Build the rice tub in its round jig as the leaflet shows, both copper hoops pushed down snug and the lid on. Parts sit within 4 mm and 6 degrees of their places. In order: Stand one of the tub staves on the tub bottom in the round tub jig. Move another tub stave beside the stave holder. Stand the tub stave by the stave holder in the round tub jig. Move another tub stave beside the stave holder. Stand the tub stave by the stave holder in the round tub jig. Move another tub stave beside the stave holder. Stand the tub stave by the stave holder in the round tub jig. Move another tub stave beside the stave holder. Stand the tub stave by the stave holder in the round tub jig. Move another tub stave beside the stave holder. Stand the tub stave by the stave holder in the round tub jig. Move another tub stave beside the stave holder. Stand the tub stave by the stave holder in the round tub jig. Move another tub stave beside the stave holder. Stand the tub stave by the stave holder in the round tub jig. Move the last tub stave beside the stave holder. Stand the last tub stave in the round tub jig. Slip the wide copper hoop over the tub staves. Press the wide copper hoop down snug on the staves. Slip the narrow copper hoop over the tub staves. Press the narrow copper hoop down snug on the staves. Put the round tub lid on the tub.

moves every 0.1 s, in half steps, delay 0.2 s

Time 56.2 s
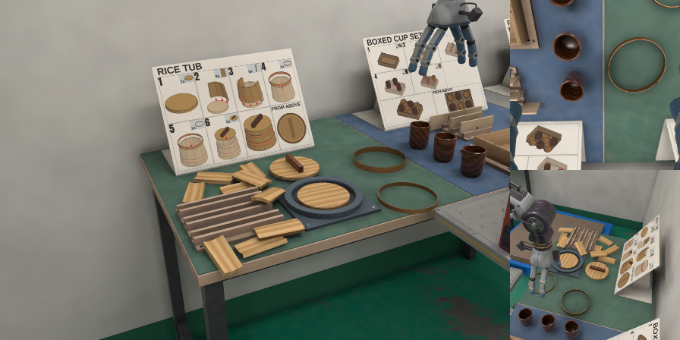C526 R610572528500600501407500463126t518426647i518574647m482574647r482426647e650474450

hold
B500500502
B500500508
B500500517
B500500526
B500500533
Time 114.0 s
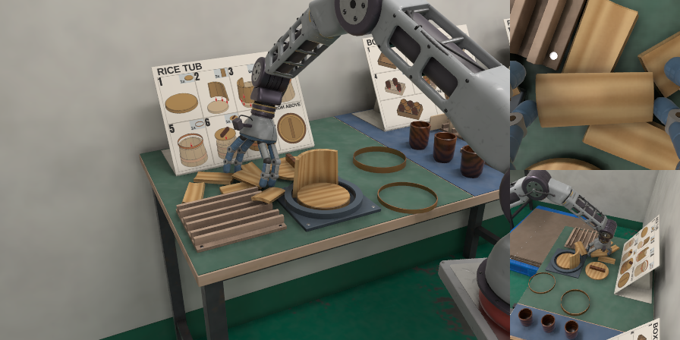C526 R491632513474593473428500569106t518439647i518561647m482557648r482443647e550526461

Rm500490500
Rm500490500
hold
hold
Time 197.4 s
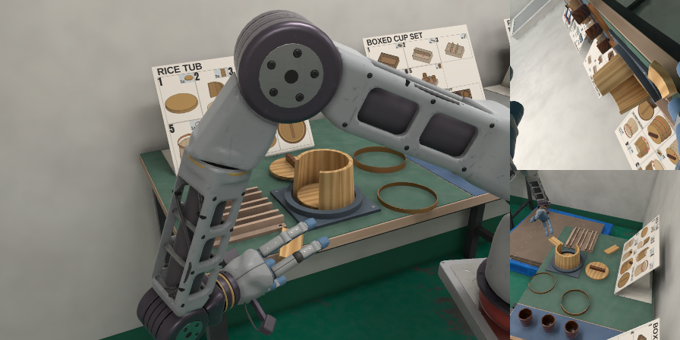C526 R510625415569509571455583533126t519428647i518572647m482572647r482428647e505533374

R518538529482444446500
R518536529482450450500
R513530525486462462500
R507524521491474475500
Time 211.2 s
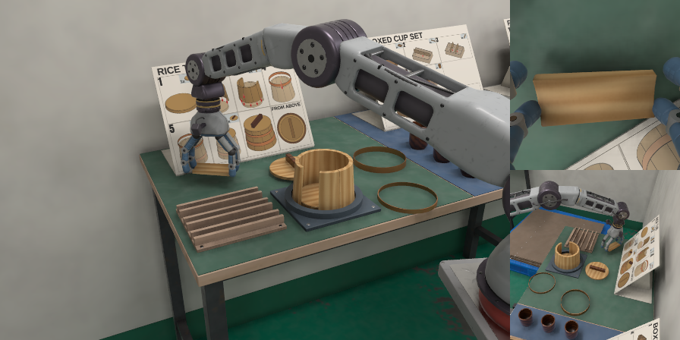C526 R467628520497600491404499526105t519440647i518561646m482557647r482445647e531545457

R510444397494452497500
R510454388494448497500
R511466381494446497500
R510480376494446497500
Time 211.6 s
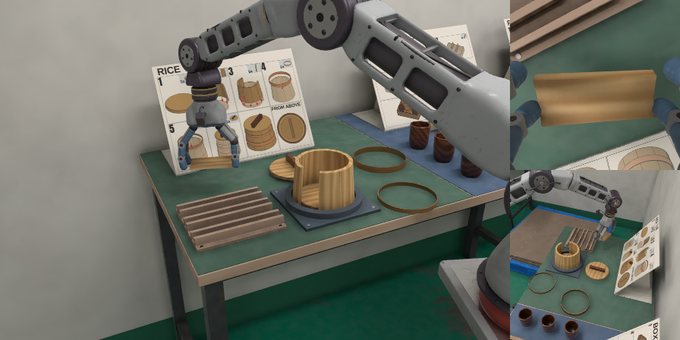C526 R468616502501599489400501499105t519440647i518561646m482557647r482445647e533526447

R512492375494446497500
R510502376495446496500
R510516376495446496500
R511528378493446495500
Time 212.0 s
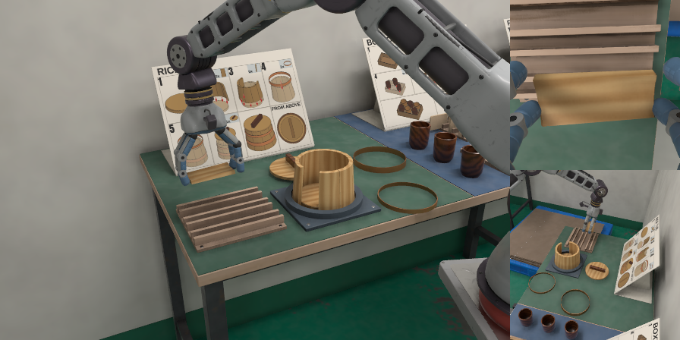C526 R471611475508599487409502459105t519440647i518561646m482557647r482445647e535511432

R512542384493446495500
R509554391494448497500
R509562402495454498500
R509566420495460498500
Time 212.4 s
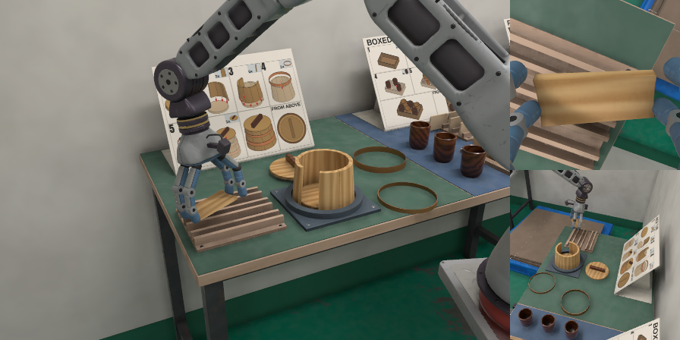C526 R474617449516598489433503426105t519440647i518561646m482557647r482445647e533505419

R505558445496474497500
R503546469499486498500
R502530487
R501518497498498501500
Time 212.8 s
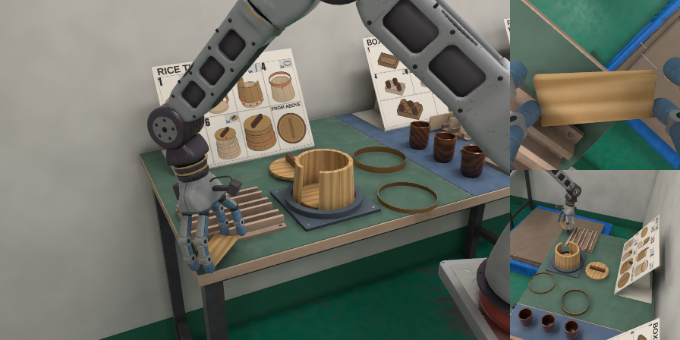C526 R475631432521597491457501410105t519440647i518561646m482557647r482445647e528507412

hold
R500502500
hold
hold
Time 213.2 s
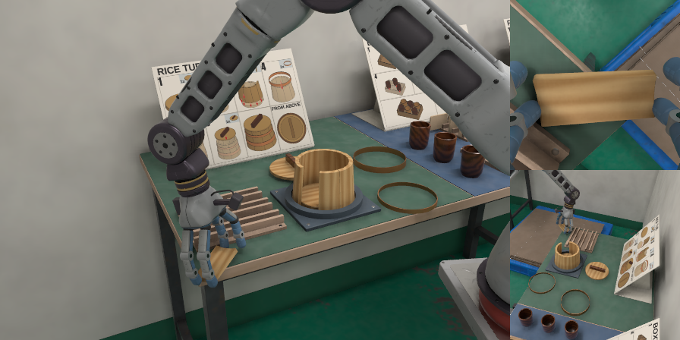C526 R475635430521597491460501408105t519440647i518561646m482557647r482445647e526509411

Rt500498500i500501500m500508500r500491500
Rr500490499
Rm500509499r500489499
Ri500501500m500504499r500492498
Rm500499500r500496499
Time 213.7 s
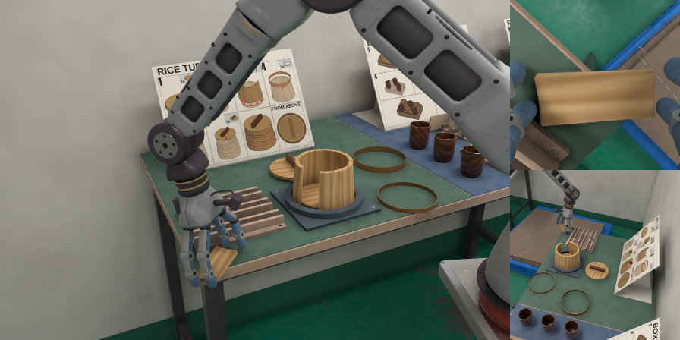C526 R475635430521597491460501408107t519438647i518562646m482563647r482438647e526509411

Rr500498499
Rr500499500
Rm500498500
Rr500500501
hold
Rr500501500
hold
R500500500m500501500r500500499
R499490498
R498480496502500499500
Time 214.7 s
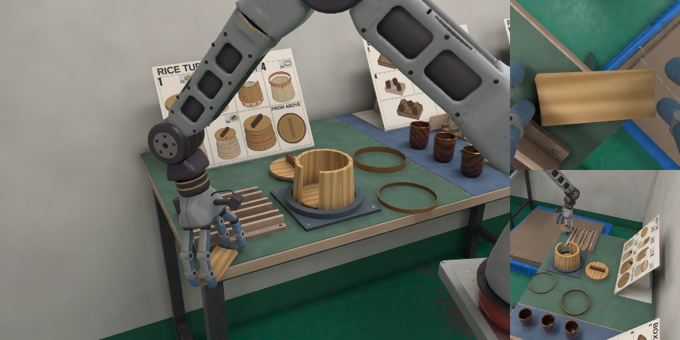C526 R476635430521597491460501409109t519437647i518562646m482562647r482438647e526509412

R498470488508498498500
R497466477517496493500
R495474466535494488500
R494488460551490481500
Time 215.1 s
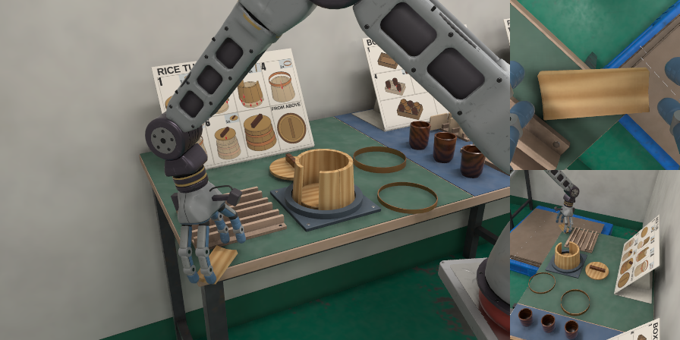C526 R475631429522597494460503408109t519438647i518562646m482562647r482438646e527507410

R493498458565486477500
R491506462573486474500
R492514464575486475500
R493520465577484474500
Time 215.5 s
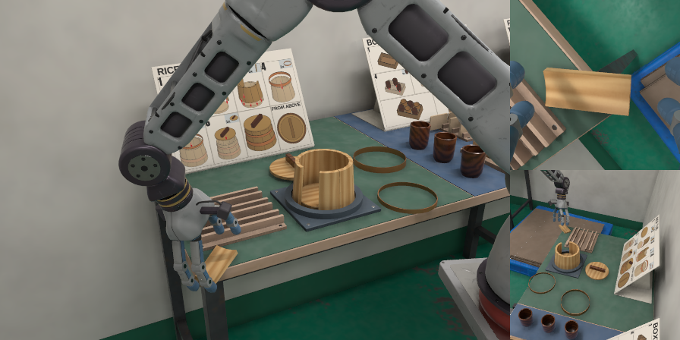C526 R475627422533590528469539413109t519438647i518562646m482562647r482438646e523508395

R494526467577484474500
R496530471575484475500
R497534474571486475500
R499536478565488477500
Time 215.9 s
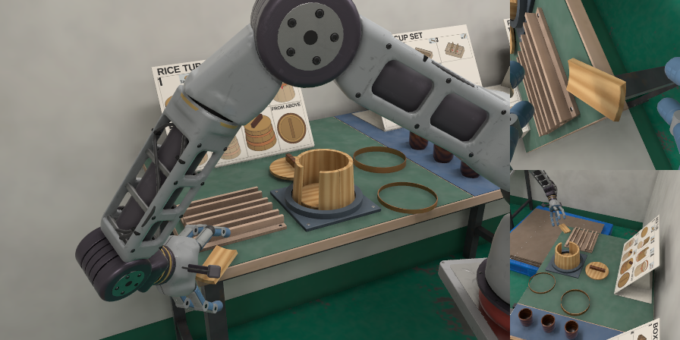C526 R473630416541553574488583446109t519438647i518562646m482563647r482438646e509525375

R500534484551490481500
R501530488535492488500
R502518495517496493500
hold
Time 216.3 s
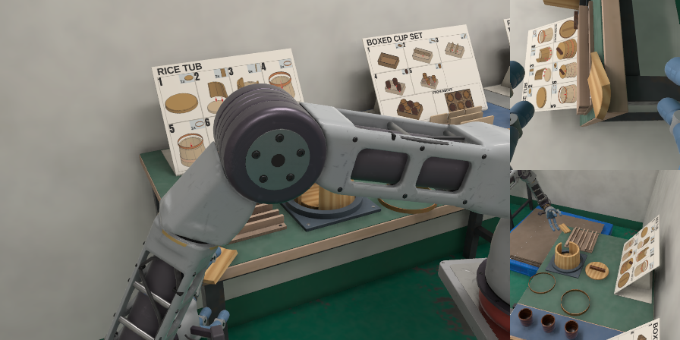C526 R472636411538508592506599489109t519438647i518562646m482562647r482438646e499552364

hold
hold
R503502505502502504500t500504500i500496500m500496500r500504500
R505504513504502507500t500507500i500493500m500493500r500508500
R507504521502500508500t500510500i500490500m500490500r500510500
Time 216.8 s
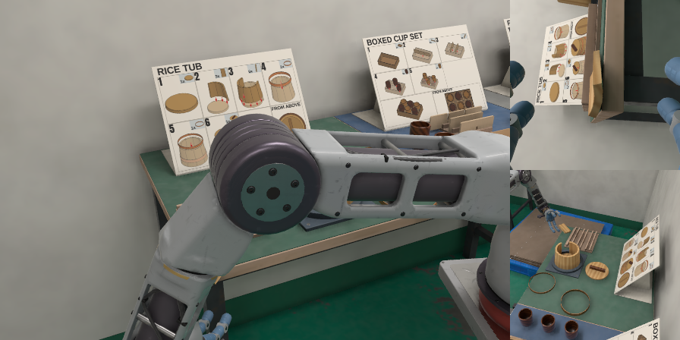C526 R472638411537500593509600497109t519438647i518562646m482562647r482438646e498558362

R509504525502500508500t500510500i500489500m500489500r500511500
R509502525502500508500i500488500m500489500r500511500
R507502521503500505500t500505500i500488500m500488500r500512500
R507500517t500504500i500488500m500488500r500511500
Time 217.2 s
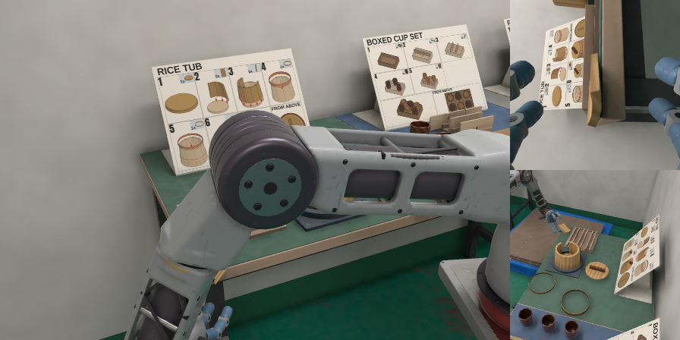C526 R474638415537500593503600499090t519447647i518553646m482553647r482447646e497557365

R507502512t500506500i500495500m500495500r500505500
Rt500508500i500495500m500495500r500504500
Rt500508500i500498500
Rt500506499i500485498m500484498r500516498
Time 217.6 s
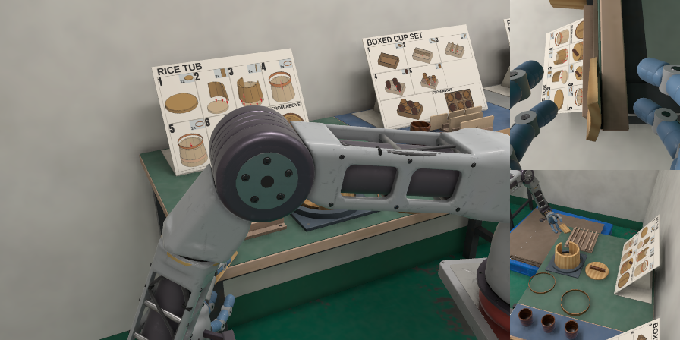C526 R475639419537500593501600500070t519454647i518540646m482540647r482460646e497557367

Rt500501500i500499500m500499500r500501500
Ri500503500m500493500r500507500
Rt500499501m500492503r500508503
Rm500488500r500512500
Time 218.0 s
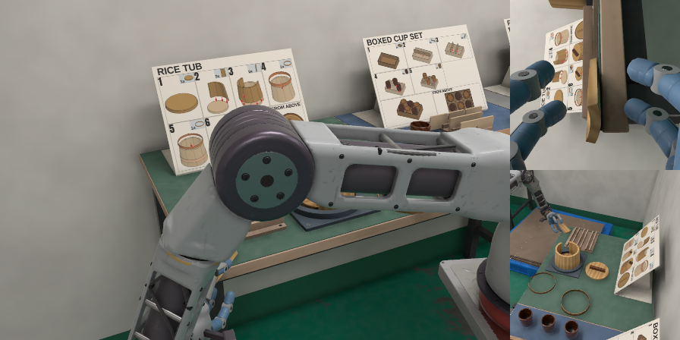C526 R476639419537500593501600500054t519462646i518532646m482531646r482468646e497557367

Rm500487500r500513500
Rm500485498r500515498
Rm500486498r500514498
Rm500486497r500514497
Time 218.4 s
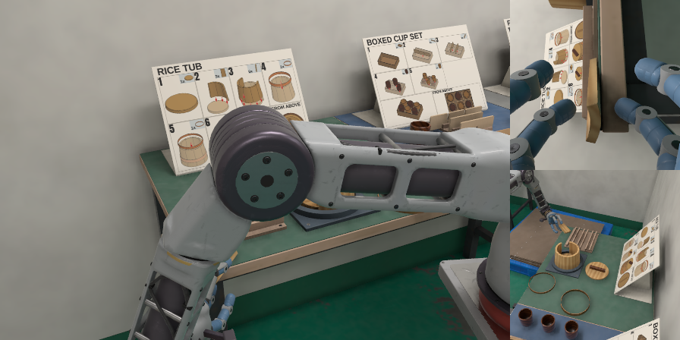C526 R475639419537500593501600500062t519460647i518539646m482523647r482477647e497557367

Rm500488497r500512497
Rm500488496r500512496
Rm500485494r500514495
hold
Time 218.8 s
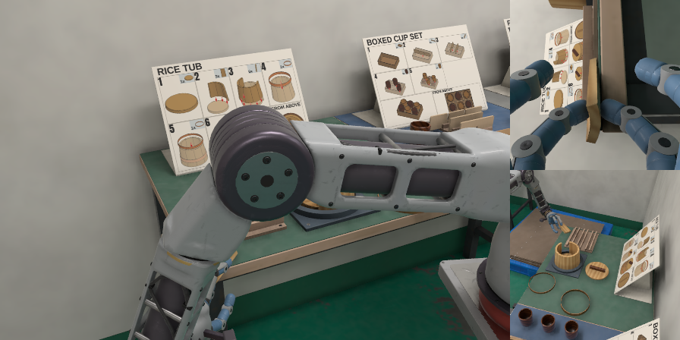C526 R475639419537500593501600500063t519460647i518539646m482511646r482489646e497557367

Rr500514495
hold
R500498500
R500490500
R503476501498500501500
R510454506493502504500
R517436514484502509500
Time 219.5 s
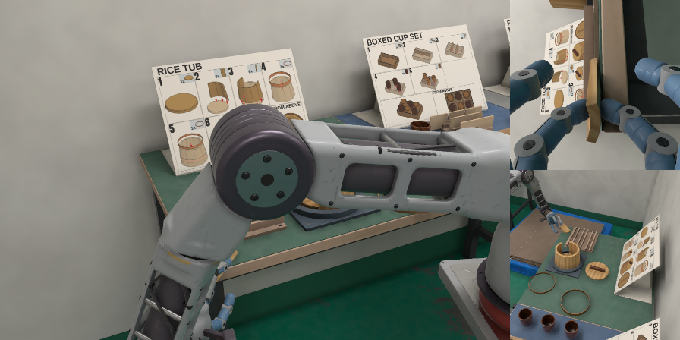C526 R475638419537500593501600500063t519460647i518539646m482510646r482490646e497556368

R529420528470504516500
R540412540456506524500
R550416550447506528500
R555426555443506529500
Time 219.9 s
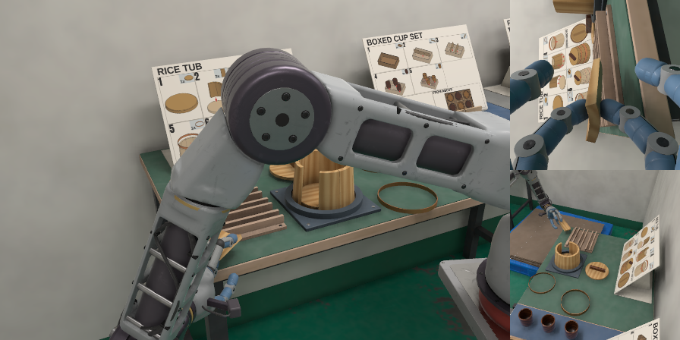C526 R479626422538514591494599487063t519460647i518539646m482510646r482490646e504536371

R561432563441508530500
R568438572438508533500
R576448577434508533500
R578458578436508532500
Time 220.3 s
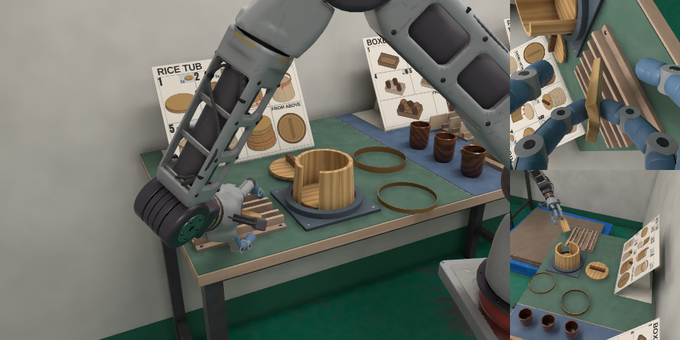C526 R491610434534557575473582450063t519461647i518539646m482510646r482490646e529501385

R575468580440508532500
R575476580442506531500
R575482580444506530500
R570490576449506528500
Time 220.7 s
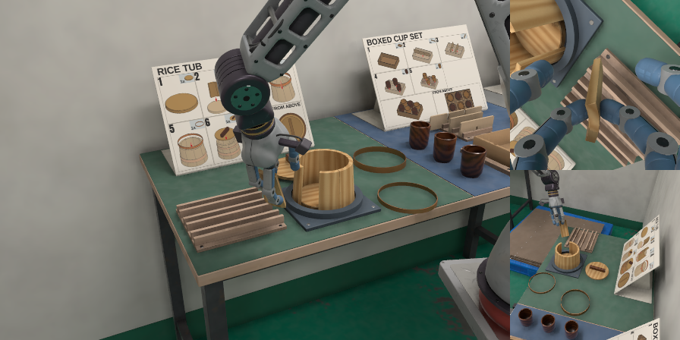C526 R507602449519591537453542422063t519461647i518539646m482510646r482490647e561483400

R566498571456504524500
R551504557470502516500
R532508535486500508500
R516508517
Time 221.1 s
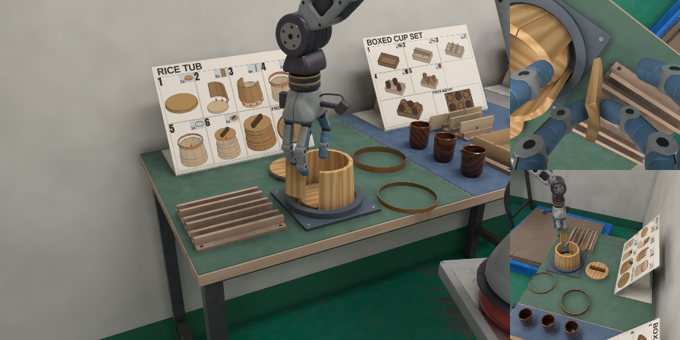C526 R522600465499600500445500416063t519461647i518539646m482510646r482490647e574480410

hold
hold
R500500500
R502504504501502497500
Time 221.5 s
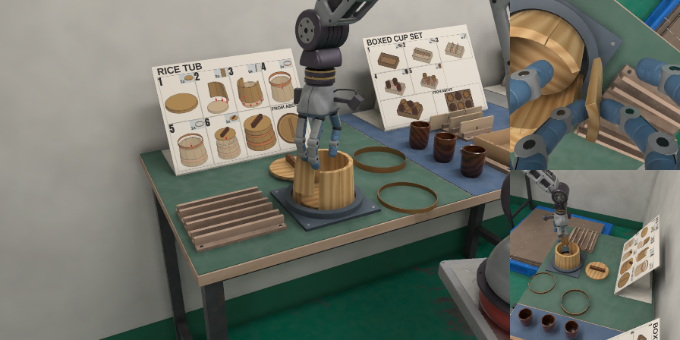C526 R527601470496600494446492416063t519461647i518539646m482510646r482490647e575481415

R506508506504504495500
R506516506507504496500
R506520506507504496500
R506524506
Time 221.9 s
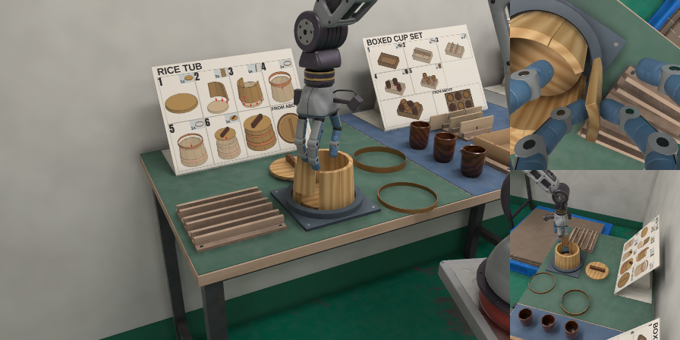C526 R527602471497600495444494417063t519461647i518539646m482510646r482490647e575482415

R505526504
R504526503
R501524502
R501522502
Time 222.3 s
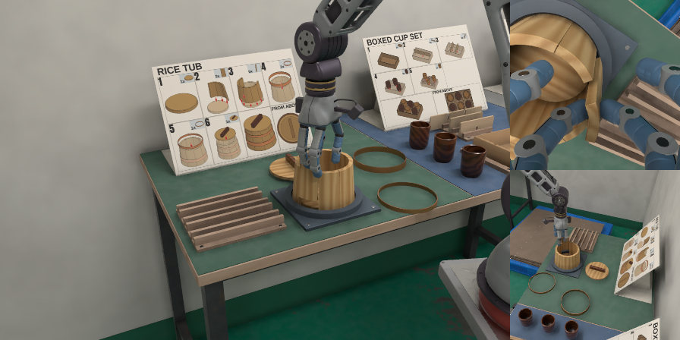C526 R529607472499600498443498418063t519461647i518539646m482510646r482490647e573483417

R501520502
R500518500
R500518500
R500514500
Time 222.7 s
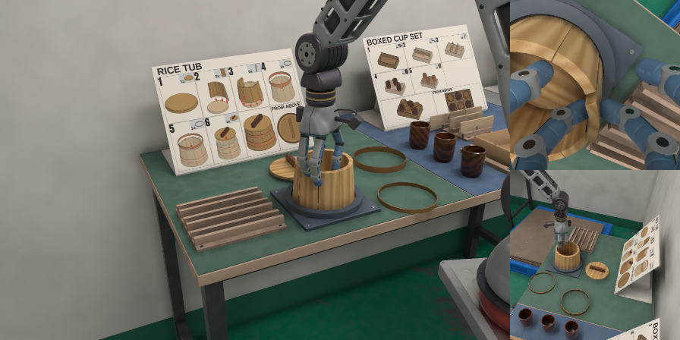C526 R529612472499600498443498418063t519461647i518539646m482510646r482490647e571484420

R500510500
hold
R500504500
hold
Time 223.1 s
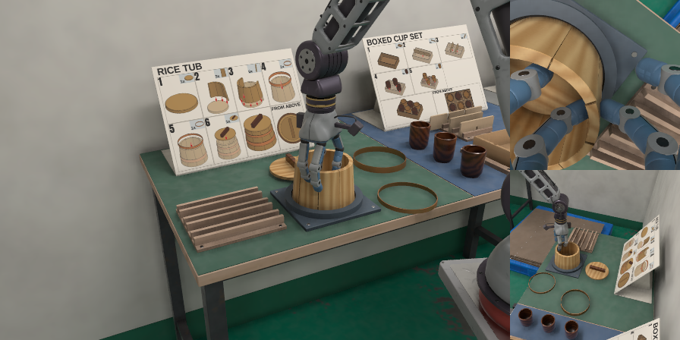C526 R529615472499600498443498418063t519461647i518539646m482510646r482490646e570485421

hold
Rt500481500i500516500m500510500r500490500
Rt500483500i500515500m500513501r500485502
Rt500485500i500514500m500520505r500480505
Rt500490500i500510500m500520504r500480504
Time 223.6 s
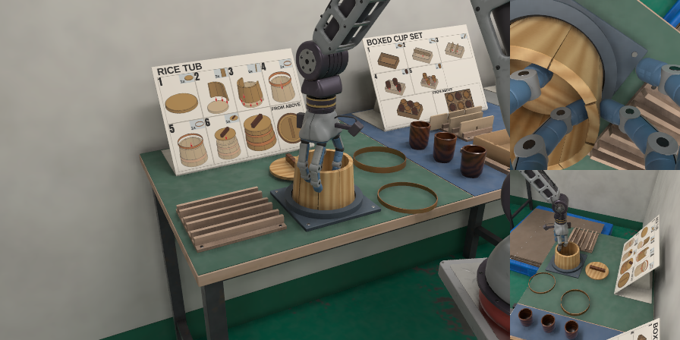C526 R529615472499600498443498418068t519457647i518542646m482510646r482489646e570485421

Rt500491500i500507500m500520502r500480502
Rt500491500i500507501m500521501r500479501
Rt500491499i500506500m500521500r500479499
Rt500493499i500506500m500521498r500479498
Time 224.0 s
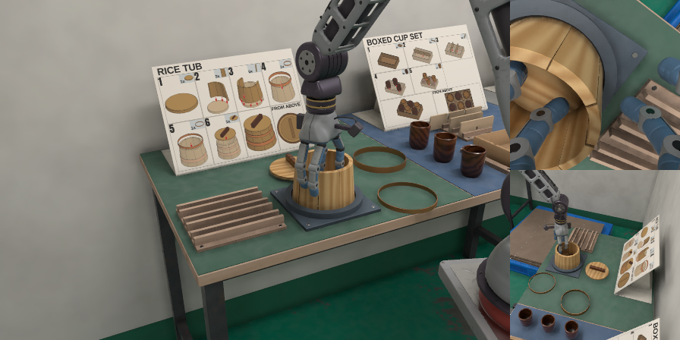C526 R529615472499600498443498418104t519438648i518558647m482533650r482466651e570485422

Ri500507499m500521496r500479496
Rm500521496r500479495
Ri500504500m500517496r500481494
Rt500501500m500513497r500485495
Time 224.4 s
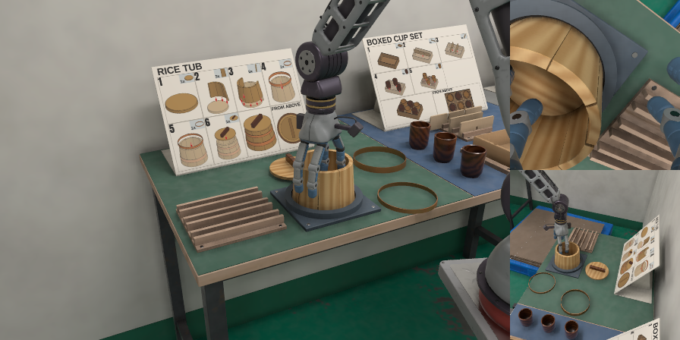C526 R529615472499600498443498418120t519429647i518565647m482557649r482441649e570485422

R500498500t500502500m500511496r500489496
R501490502t500502500m500509497r500492497
R503478505499500498500m500508497r500493497
R512462518498496492500m500506498r500494497
